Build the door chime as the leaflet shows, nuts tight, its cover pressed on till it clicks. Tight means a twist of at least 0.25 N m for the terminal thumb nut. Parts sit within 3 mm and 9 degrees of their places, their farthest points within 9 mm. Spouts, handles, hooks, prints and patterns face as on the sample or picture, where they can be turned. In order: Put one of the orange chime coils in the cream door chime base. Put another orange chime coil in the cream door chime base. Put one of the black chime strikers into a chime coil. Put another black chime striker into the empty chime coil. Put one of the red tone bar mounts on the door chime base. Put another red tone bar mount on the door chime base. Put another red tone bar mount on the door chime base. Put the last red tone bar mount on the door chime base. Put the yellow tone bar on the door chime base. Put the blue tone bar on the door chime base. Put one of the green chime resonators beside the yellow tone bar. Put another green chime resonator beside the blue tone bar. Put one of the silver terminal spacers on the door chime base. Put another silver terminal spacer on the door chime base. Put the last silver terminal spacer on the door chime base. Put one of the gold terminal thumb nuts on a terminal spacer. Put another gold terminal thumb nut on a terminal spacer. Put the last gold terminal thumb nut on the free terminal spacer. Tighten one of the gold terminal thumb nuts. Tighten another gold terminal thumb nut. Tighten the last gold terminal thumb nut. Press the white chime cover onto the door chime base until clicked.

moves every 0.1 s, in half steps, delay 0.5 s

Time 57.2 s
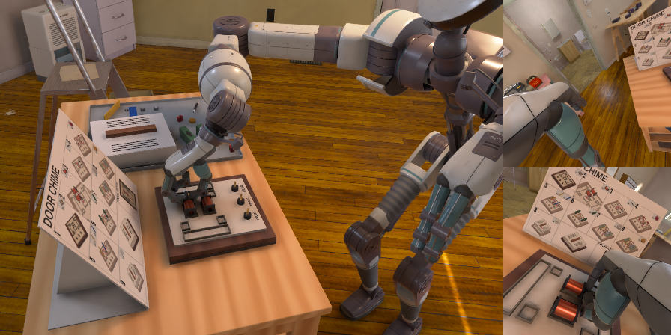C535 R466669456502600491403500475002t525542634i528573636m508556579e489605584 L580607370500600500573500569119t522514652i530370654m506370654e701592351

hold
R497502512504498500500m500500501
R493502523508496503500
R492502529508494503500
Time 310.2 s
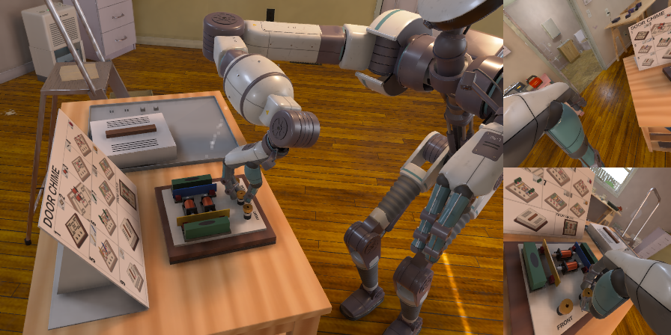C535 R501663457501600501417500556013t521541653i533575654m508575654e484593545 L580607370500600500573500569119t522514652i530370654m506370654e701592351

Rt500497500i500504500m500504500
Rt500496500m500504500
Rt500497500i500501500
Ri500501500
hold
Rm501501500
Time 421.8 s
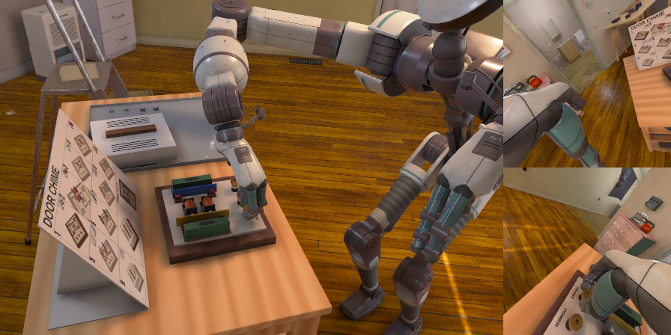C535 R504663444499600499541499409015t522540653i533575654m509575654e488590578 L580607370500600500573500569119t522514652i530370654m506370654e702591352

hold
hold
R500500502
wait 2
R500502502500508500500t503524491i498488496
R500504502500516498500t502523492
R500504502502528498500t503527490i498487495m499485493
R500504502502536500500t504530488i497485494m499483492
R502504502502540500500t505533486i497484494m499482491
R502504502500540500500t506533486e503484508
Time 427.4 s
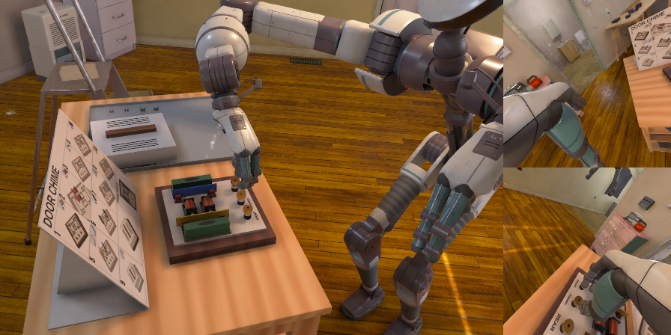C535 R500650459499600499542500409026t521534653i534581655m509581654e493589594 L580606370500600500573500569119t522514652i530370654m506370654e701592351

R494532517502466498500
R497522508
R500508504502496500500
hold
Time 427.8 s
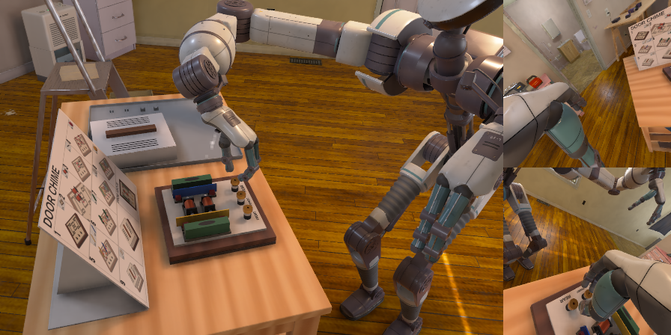C535 R496652468499600498584500446026t521534653i534581655m509581654e491594590 L580606370500600500573500569119t522514652i530370654m506370654e701592351

hold
R500504498502484500500
R498506498502468500500
R498510498500462500500
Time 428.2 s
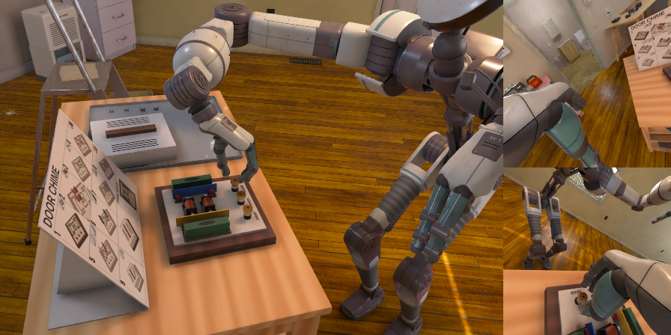C535 R495657471500600498594500466026t521534653i534581655m509581654e490596585 L580607370500600500573500569119t522514652i530370654m506370654e701592351

R500512498500462500500e491500463
R500514498502462500500e490498454
R500514498502464502500e491498459
R500518498502476502500
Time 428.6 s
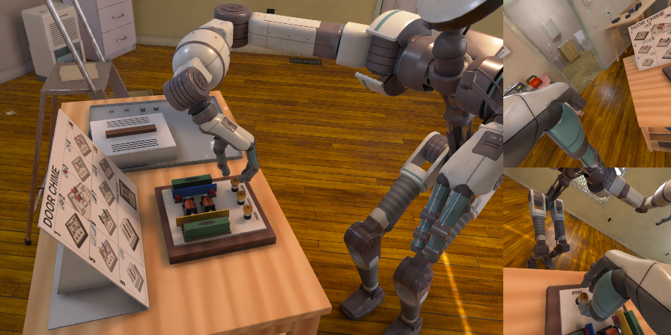C535 R495657471500600499596500473026t521534653i534581655m509581654e489596584 L580606371500600500573500569119t522514652i530370654m506370654e701592351

R500518498500488500500
R500512500
hold
hold
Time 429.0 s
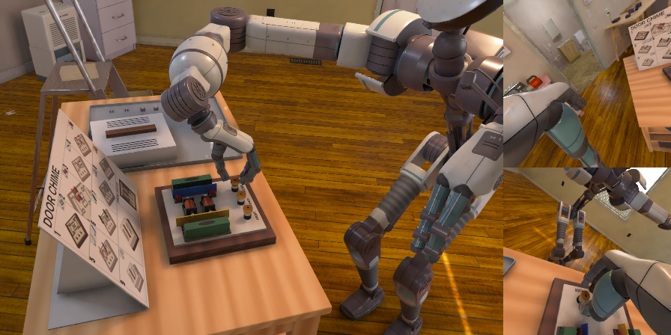C535 R495659471500600499600500497026t521534653i534581655m509581654e487596576 L580606370500600500573500569119t522514652i530370654m506370654e701592351

hold
Rt500501500i500498500m500498500
Rt500504500i500495500m500495500
hold
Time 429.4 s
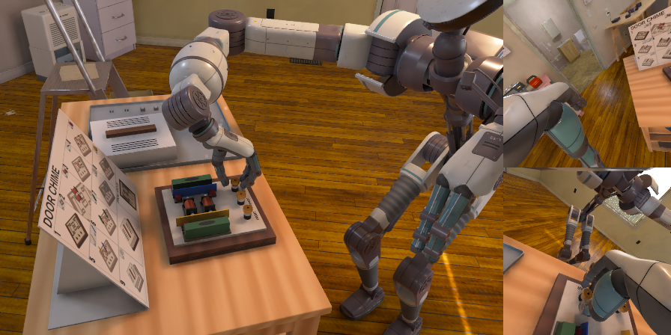C535 R495663471500600499600500509026t521534653i534581655m509581654e486598572 L580607370500600500573500569119t522514652i530370654m506370654e701592351

Rt500504500i500495500m500495500
Rt500504500m500499500
Rt501507498i499497499m500496498
Rt502516495i499493497m499492496
Rt502519494i498492497m499490496
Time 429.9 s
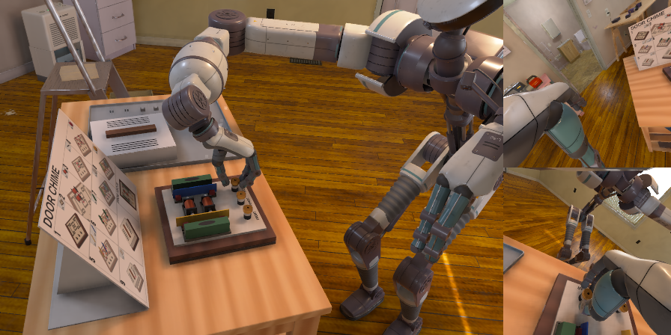C535 R495663471500600499600500509021t521536653i534578655m509578654e486597572 L580607370500600500573500569119t522514652i530370654m506370654e701592351

Rt502516495m499492497
Rt501517495i499492498m500491497
R500500500500508500500
R500500500502544500500t501516495
R500500502502582502500t501515496i499493498m499492497e519498577
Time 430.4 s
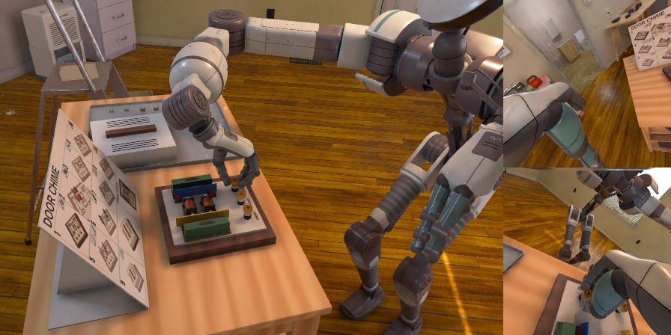C535 R495663471500600499600500509014t522541653i534575654m509576654e486597572 L580607370500600500573500569119t522514652i530370654m506370654e701592351

R502500502500600502500t501513496i498494498m499493497
R502500502498604502500m499492497e533494605
R500500502498602500500t501514496
R500500500498598502500
R500500500496588501500e535490577
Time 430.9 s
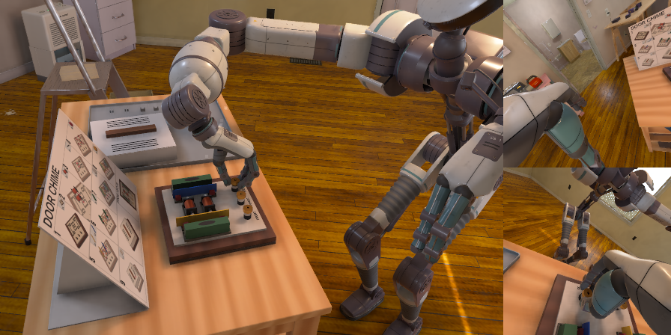C535 R495663470500600500600500496013t521541653i534574654m509575654e487598575 L580607370500600500573500569119t522514652i530370654m506370654e701592351

R500500500496578501500m500493497
R500500500498570502500t501514496
R500500500498568502500t501513496
R500500500498566502500
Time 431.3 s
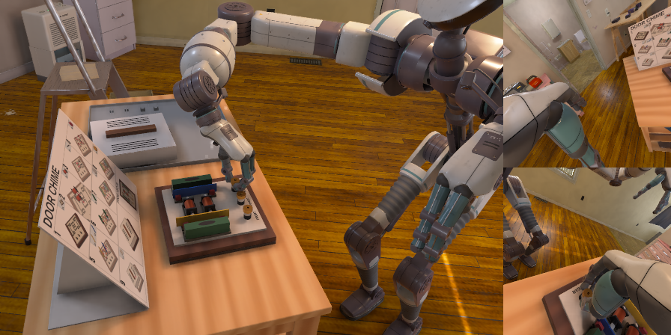C535 R495663471499600502572502430014t521541653i533574654m509575654e493597595 L580607371500600500573500569119t522514652i530370654m506370654e701592351

R500500500500566502500
R500500500500568500500
R500500498500570500500
R500498498500570502500
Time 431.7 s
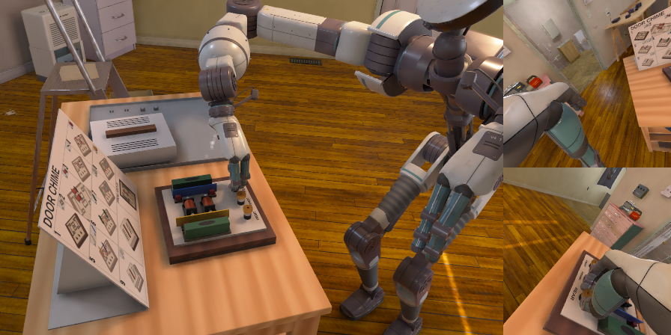C535 R496662471499600501521501402014t521541653i533574654m509575654e499595607 L580606370500600500573500569119t522514652i530370654m506370654e701592351

R500500500500574502500
R500500498500580502500e472494446
R500500498502588502500
R500500498502596502500e456492396
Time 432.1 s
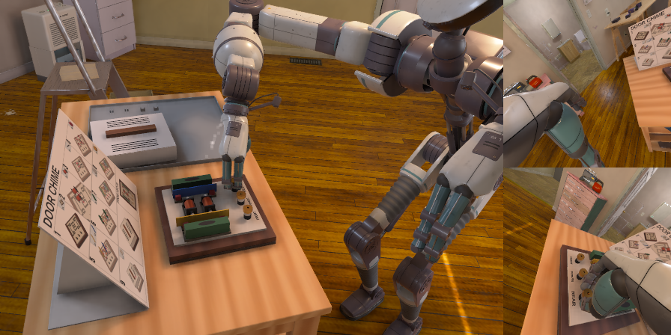C535 R496662471499600501479501402014t521541653i533574654m509575654e500596610 L580606370500600500573500569119t522514652i530370654m506370654e701592351

R500500498502602502500e455492378
R498500498504606500500
R498498498504606500500e466500369
R500500498504604500500t501515495e478464368
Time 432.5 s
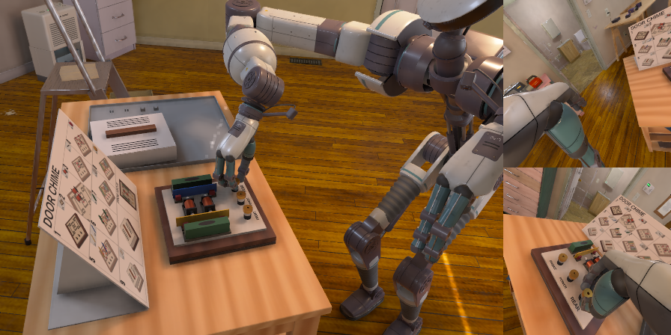C535 R496662471500600500427500432014t521540653i533574654m509575654e497596603 L580606370500600500573500569119t522514652i530370654m506370654e701592351

R500500498506592501500e488430386
R500498498506556501500t501516495
Rt501517495i499494498m499492497
Rt502516495
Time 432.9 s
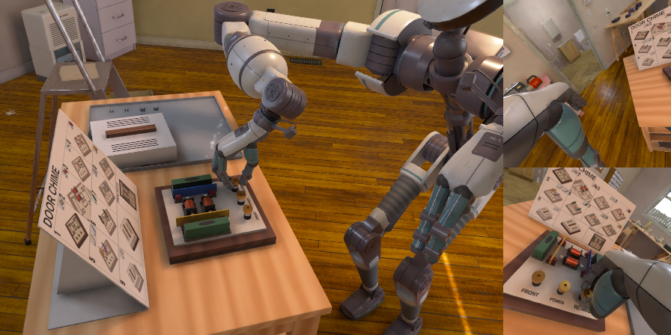C535 R496662470501600499400501498014t521540653i533574654m509575654e488595581 L580607370500600500573500569119t522514652i530370654m506370654e701592351

Rt502511497i500496499m500494498
Rt501507498i500498499m500496498
Rt500502500i500499500m500499500
Rt499500500i499500500m500501500
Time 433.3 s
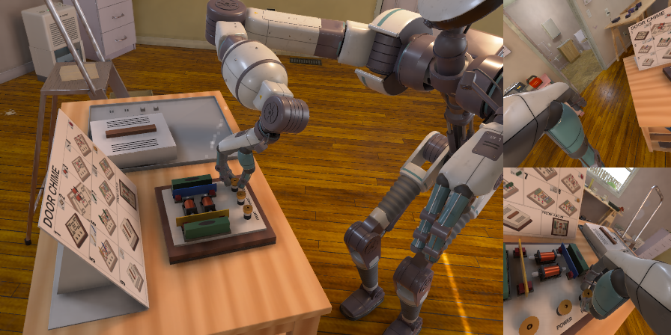C535 R496662470500600500417500556014t520541652i533574654m509576654e485587561 L580606370500600500573500569119t522514652i530370654m506370654e701591351

Rt500499500i499501500
Rm500501500
Ri500502500m500501500
Rt500497500i500504500m500504500
Ri500504500
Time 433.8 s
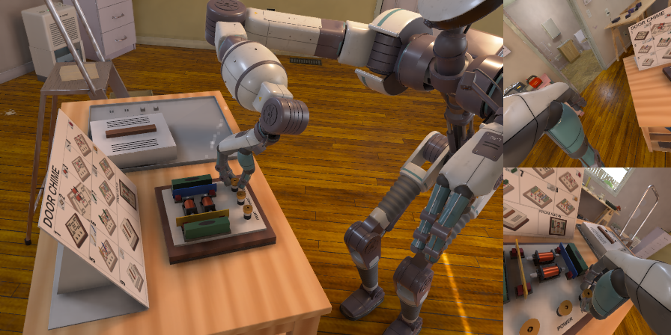C535 R496662470500600501418500557015t520539653i534574654m509576655e485587560 L580607370500600500573500569119t522514652i530370654m506370654e702592352

hold
Rt501499500i500502500
Ri500502500
Rt501499500
R500498500500486500500t501499500
R500492500498444500500e508482551
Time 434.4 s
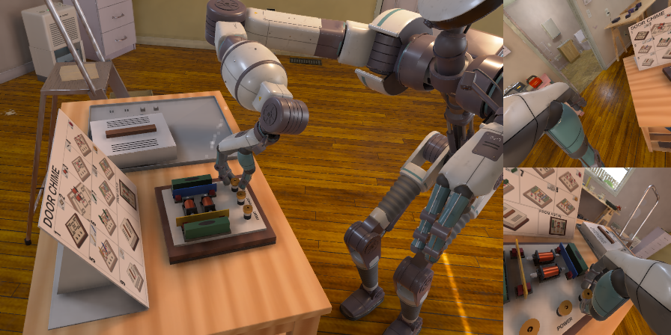C535 R496662470500600501418500557022t520536653i533578654m509580655e485587560 L580607370500600500573500569119t522514652i530370654m506370654e702592351

R500486502498406498500e517480595
R501488506498388498500e525494628
R501494506498388500500e534508637
R500498504496394500500 Le498502500
R500502502496398498500
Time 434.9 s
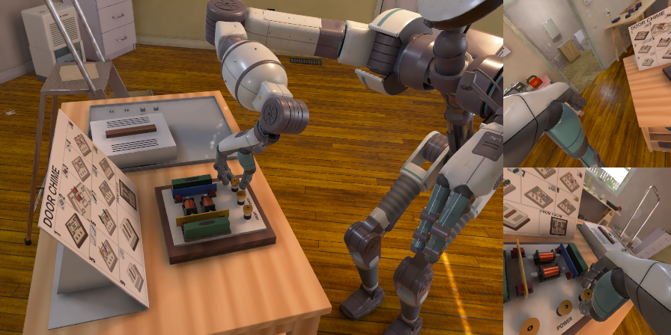C535 R496662470501600501416500554026t521535653i533581654m509581655e485587561 L580607370500600500573500569119t522514652i530370654m506370654e702592352

R498494500496406500500
R500502504496416500500
R498498502496422498500
R496498501496426498500e523504545 Le500500498
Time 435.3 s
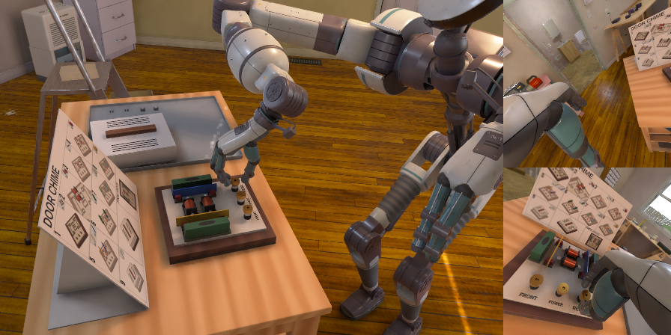C535 R496660470500600502401500483026t521535653i533581654m509581655e490584583 L580606371500600500573500569119t522514652i530370654m506370654e701592351

R496498500496430498500
R498500500498434498500
R500502500498436498500
R498500500498436498500
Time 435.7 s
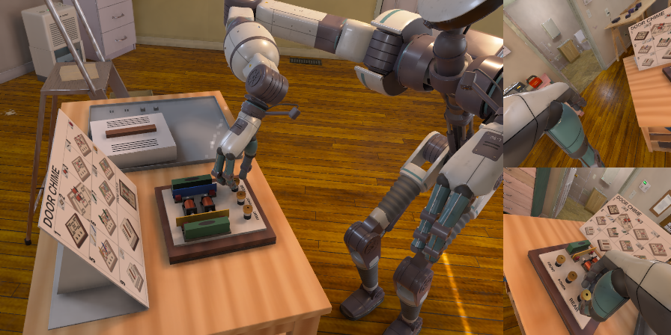C535 R496660471498600502434501425026t521535653i533581654m509581655e497588603 L580606370500600500573500569119t522514652i530370654m506370654e701592351

R498500500500434496500
R498500500500434496500e484498470 Le500500498
R498502500500430498500
R496500500500424498500
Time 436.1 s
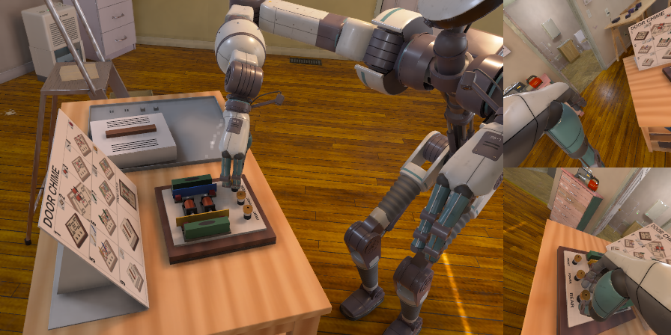C535 R496660471498600501480501402026t521535653i533581654m509581655e501589610 L580607370500600500573500569119t522514652i530370654m506370654e701592351

R498498498500418498500e470504436
R498500498500408498500
R498500498502394498500e461498394
R500508496502384498500
